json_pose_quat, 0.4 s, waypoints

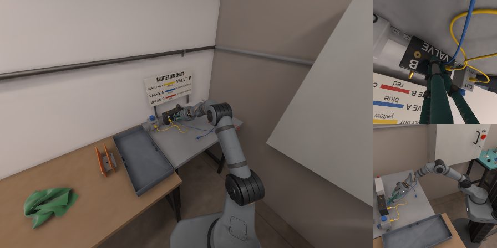R 828 95 59, 65 44 -62, -67 -6 -74, 16. Head -10 40. Camera 21 153 657, 76 -13 -64, -17 -99 0
{"arm": {"position": [0.828, 0.095, 0.059], "rotation": [0.415, -0.715, 0.546, -0.137], "gripper": 0.016}, "head": [-0.171, 0.691]}

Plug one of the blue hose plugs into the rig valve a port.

{"arm": {"position": [0.835, 0.104, 0.060], "rotation": [0.421, -0.713, 0.543, -0.138], "gripper": 0.000}, "head": [-0.174, 0.692]}
